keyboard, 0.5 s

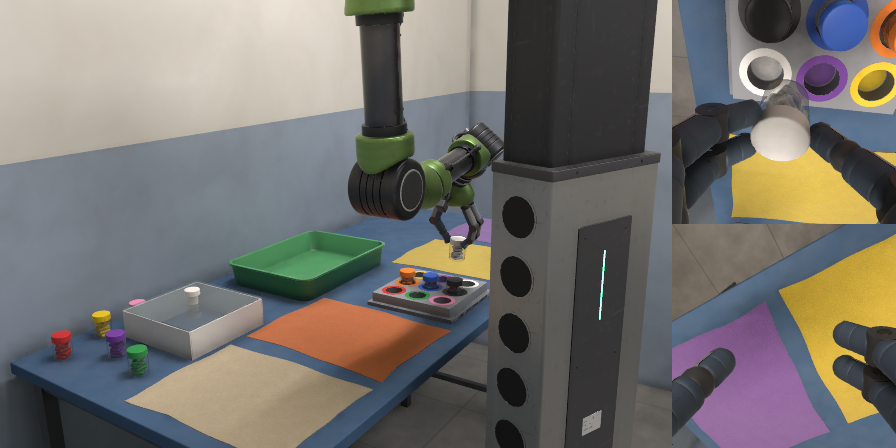R 540 327 1669, -1 100 0, -85 -1 -52, 60, tips 0 -39 145, 12 38 146, -12 38 146. L 257 416 1408, 11 98 18, -82 -1 57, 28, tips 0 23 145, 12 -22 146, -12 -23 146. Base. Camera 555, -1 26 97, 100 3 0

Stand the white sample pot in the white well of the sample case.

L> d11 f39 e1 x15
